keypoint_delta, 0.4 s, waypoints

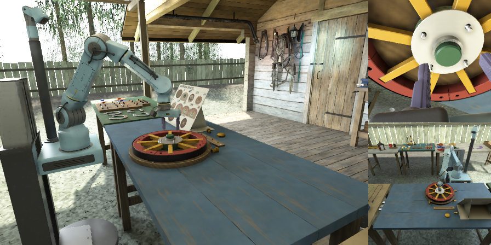R -101 296 1048, 0 100 -1, 96 0 -27, 60. Base. Camera 413, -1 25 97, 100 3 0

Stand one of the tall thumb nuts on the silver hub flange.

R519499591538499451471500511 B500500500
